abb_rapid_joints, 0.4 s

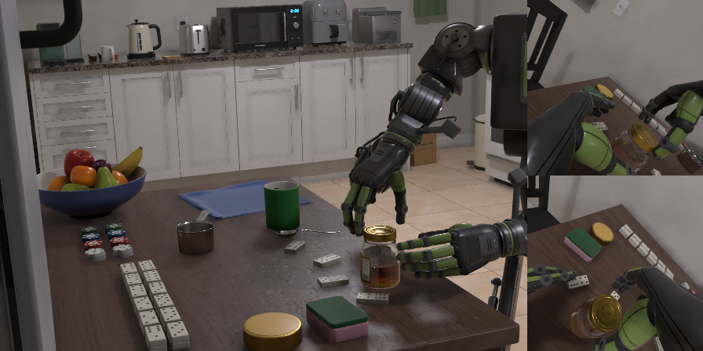R joints 33 26 -24 113 6 -111 55, 499 -252 112, -1 0 -100, 83 -56 -1, 80, tips 15 -1 124, 23 94 126, 6 95 126, -10 40 66, -22 39 60. L joints 26 2 -47 77 63 -11 35, 504 -185 83, 0 -98 -19, -99 2 -12, 96, tips 15 12 123, 21 -106 124, 4 -106 125, -13 -107 122, -28 -104 102. Torso joints 367. Camera 1690 157 507, -86 -46 -24, -46 89 -4
T_ROB_R: MoveAbsJ [32.7,25.9,-24.4,113.2,6.5,-111.2,54.7], vmax, fine, tool0;
T_ROB_R: g_MoveTo 80.2;
T_ROB_R: Set_thumb [14.7,-0.7,124.1];
T_ROB_R: Set_index [23.5,94.4,125.5];
T_ROB_R: Set_middle [6.1,94.6,125.5];
T_ROB_R: Set_ring [-9.9,40.2,65.7];
T_ROB_R: Set_little [-21.5,39.4,59.6];
T_ROB_L: MoveAbsJ [25.6,2.1,-47.4,77.3,62.7,-11.2,34.8], vmax, fine, tool0;
T_ROB_L: g_MoveTo 96.0;
T_ROB_L: Set_thumb [15.0,12.0,123.1];
T_ROB_L: Set_index [21.1,-105.7,124.2];
T_ROB_L: Set_middle [4.0,-106.2,125.3];
T_ROB_L: Set_ring [-12.5,-106.9,121.5];
T_ROB_L: Set_little [-28.1,-104.4,102.2];
Set_torso [367.3];

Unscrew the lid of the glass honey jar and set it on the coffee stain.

T_ROB_R: MoveAbsJ [32.7,25.8,-24.5,113.1,6.5,-111.2,54.7], vmax, fine, tool0;
T_ROB_R: g_MoveTo 80.0;
T_ROB_R: Set_thumb [14.7,-0.5,124.2];
T_ROB_R: Set_index [23.6,94.4,125.8];
T_ROB_R: Set_middle [6.1,94.7,125.6];
T_ROB_R: Set_ring [-10.0,40.3,65.8];
T_ROB_R: Set_little [-20.8,39.3,59.0];
T_ROB_L: MoveAbsJ [30.9,-1.6,-56.0,67.2,73.5,-2.6,28.3], vmax, fine, tool0;
T_ROB_L: g_MoveTo 90.7;
T_ROB_L: Set_thumb [15.2,3.0,124.9];
T_ROB_L: Set_index [21.0,-98.3,125.3];
T_ROB_L: Set_middle [4.0,-102.6,126.3];
T_ROB_L: Set_ring [-12.5,-100.9,121.6];
T_ROB_L: Set_little [-28.2,-100.2,104.5];
